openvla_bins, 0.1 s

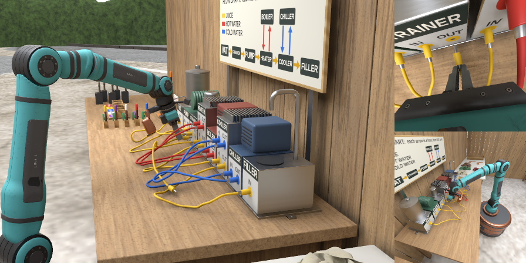R -77 22 1880, 33 90 30, 24 23 -94, 8. Base. Camera 536, -1 -97 -24

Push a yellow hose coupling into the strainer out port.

131 127 129 128 128 128 1 128 128 128
